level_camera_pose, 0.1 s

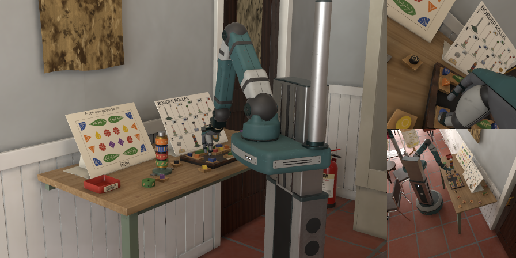R 67 600 2131, 2 100 6, -40 -4 92, 16, tips 15 25 124, 16 69 125, 6 43 73. Base. Camera 674, 0 23 97, 100 0 0
R517650783502600506460496592016t500500500i500500500m500500500 B500500500

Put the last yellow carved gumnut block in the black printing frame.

R515650773510599507446499584016m500500501
